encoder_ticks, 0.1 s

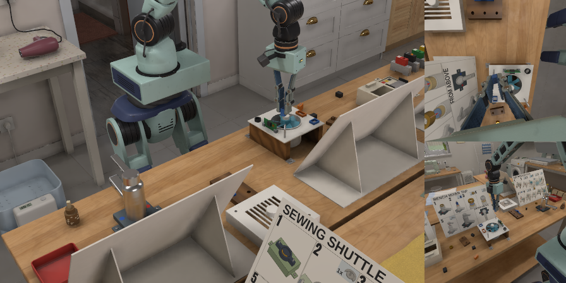R joints -26 25 -10 103 6 53 88, 486 148 178, 0 0 -100, -96 -26 0, 13. Torso joints 418. Base. Camera 1465 -778 921, -70 48 -54, 59 81 -5
1750,2337,1930,3217,2113,2647,3048,13,418,0,0,2048

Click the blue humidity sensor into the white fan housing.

1684,2371,1925,3171,2123,2658,3182,0,418,0,0,2048
